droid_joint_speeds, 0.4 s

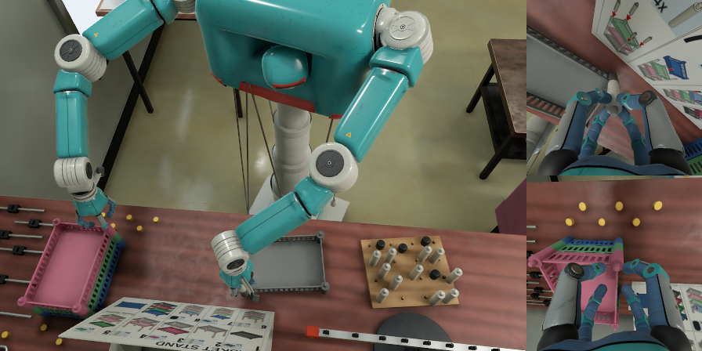R joints 61 50 -76 69 77 -66 -30, 552 -346 177, 11 -4 -99, 45 89 2, 35, tips 0 -24 123, 24 0 123, 0 24 123, -24 0 123. L joints 68 6 -82 34 -100 67 55, 536 75 115, 1 0 -100, 97 23 1, 14, tips 0 13 120, 14 0 120, 0 -14 120, -13 0 120. Torso joints 604. Base. Camera 788 326 1168, -46 -27 -85, -42 91 -6

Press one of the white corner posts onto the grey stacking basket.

[0.00, 0.03, 0.00, 0.06, -0.01, 0.00, 0.03, 0.72, 0.000, 0.000, 0.000, 0.000, 0.000, 0.000, 0.000, 0.000, 0.000, 0.000, 0.000, 0.000, 0.06, 0.21, -0.02, 0.42, -0.03, 0.08, 0.23, 1.00, 0.000, 0.000, 0.000, 0.000, 0.000, 0.000, 0.000, 0.000, 0.000, 0.000, 0.000, 0.000, 0.000, 0.000, 0.000, 0.000]
